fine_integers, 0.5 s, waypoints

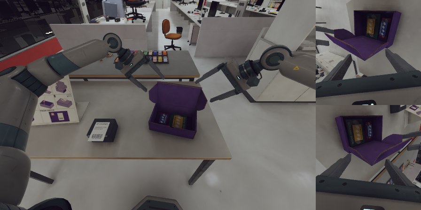R 623 -168 1024, 25 59 -77, 31 70 64, 112. L 656 98 1023, 10 -63 -77, -13 76 -64, 112. Base. Head 7 44. Camera 137 10 1378, 71 9 -70, 12 -99 0
62277,-16825,102393,5758,27781,10113,11249,65556,9835,102343,-2341,29003,-10507,11156,0,0,0,1233,7745

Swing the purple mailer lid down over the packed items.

63111,-16615,101973,6060,27607,10079,11250,66286,9340,101900,-2695,28852,-10445,11156,9,-12,3,1257,7748
